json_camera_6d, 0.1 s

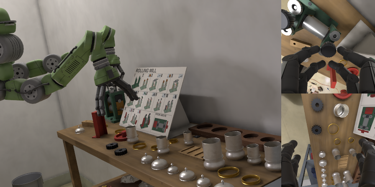R -86 42 1355, 37 92 10, 80 -37 47, 126, tips 18 -74 147, 18 74 147, -18 74 147, -18 -74 147. L -140 -52 1853, 12 99 7, 89 -8 -44, 35, tips 18 26 146, 18 -25 146, -18 -13 146, -18 9 146. Base. Camera 430, -17 -97 -16
{"right": {"position": [-0.086, 0.042, 1.355], "rotation": [-0.469, 0.089, 0.879, 0.804, -0.370, 0.466], "gripper": 0.126, "thumb": [0.018, -0.074, 0.147], "index": [0.018, 0.074, 0.147], "middle": [-0.018, 0.074, 0.147], "ring": [-0.018, -0.074, 0.147]}, "left": {"position": [-0.140, -0.052, 1.853], "rotation": [0.434, -0.118, 0.893, 0.893, -0.079, -0.444], "gripper": 0.035, "thumb": [0.018, 0.026, 0.146], "index": [0.018, -0.025, 0.146], "middle": [-0.018, -0.013, 0.146], "ring": [-0.018, 0.009, 0.146]}, "base": [0.000, 0.000, 0.000]}

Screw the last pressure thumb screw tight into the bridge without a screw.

{"right": {"position": [-0.086, 0.042, 1.355], "rotation": [-0.469, 0.090, 0.879, 0.804, -0.370, 0.466], "gripper": 0.126, "thumb": [0.018, -0.074, 0.147], "index": [0.018, 0.074, 0.147], "middle": [-0.018, 0.074, 0.147], "ring": [-0.018, -0.074, 0.147]}, "left": {"position": [-0.136, -0.051, 1.851], "rotation": [0.161, -0.085, 0.983, 0.976, -0.137, -0.171], "gripper": 0.048, "thumb": [0.018, 0.032, 0.146], "index": [0.018, -0.031, 0.146], "middle": [-0.018, -0.027, 0.147], "ring": [-0.018, 0.027, 0.147]}, "base": [0.000, 0.000, 0.000]}
